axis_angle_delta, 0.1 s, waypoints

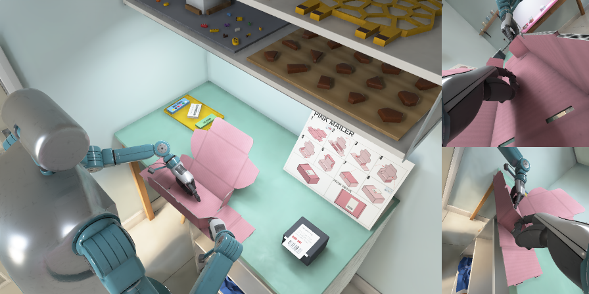R 393 -212 839, 9 14 -99, 52 84 17, 0, tips 32 78 94, 29 109 122, 5 41 64. L 470 37 791, 4 -28 -96, -13 95 -29, 0, tips 32 -78 94, 29 -110 121, 5 -40 64. Base. Camera 4 -687 1962, 46 51 -73, 73 -69 -3

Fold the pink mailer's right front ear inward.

right position: 2.0 5.0 -1.0; rotation: -0.47 0.23 0.85 12.5; thumb: 0.0 0.0 0.0; index: 0.0 0.2 -0.1; middle: 0.0 0.0 0.1
left position: -0.5 0.4 -1.3; rotation: 0.97 0.13 -0.20 2.8; thumb: 0.0 0.1 0.1; index: 0.1 1.5 0.4; middle: 0.0 0.0 0.0
base: 0.0 0.0 0.0
